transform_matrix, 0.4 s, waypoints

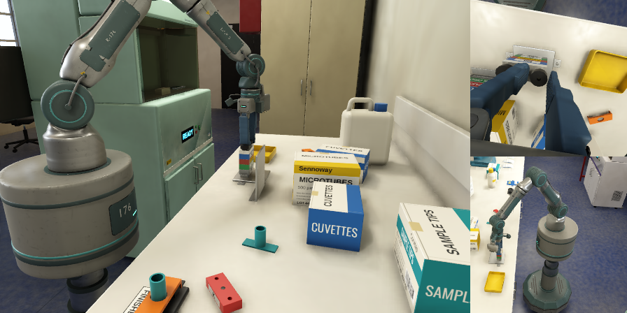R 481 310 120, 0 0 -100, 22 97 0, 35. Camera 626 -776 399, -17 94 -30, 98 18 -1
matrix: -0.974 0.225 0.001 0.481 0.225 0.974 0.001 0.310 -0.001 0.002 -1.000 0.120; gripper: 0.035

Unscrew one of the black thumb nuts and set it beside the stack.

matrix: -0.458 0.889 -0.002 0.491 0.889 0.458 0.002 0.300 0.003 0.000 -1.000 0.120
